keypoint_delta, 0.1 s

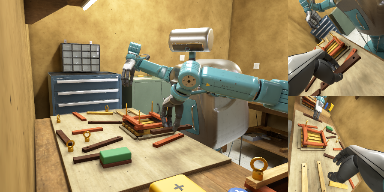R -82 140 1166, 0 100 0, -38 0 -92, 35, tips 15 22 124, 21 72 125, 4 72 125. L 105 242 733, 0 100 0, 46 0 -89, 17, tips 15 -31 124, 21 -63 125, 4 -63 125. Base. Camera 338, 0 18 98, 100 -1 0

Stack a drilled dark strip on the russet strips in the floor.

R500500500t500500500i500500500m500499500 L488453527493500514507500488t501489497i500508498m500504499 B500500500
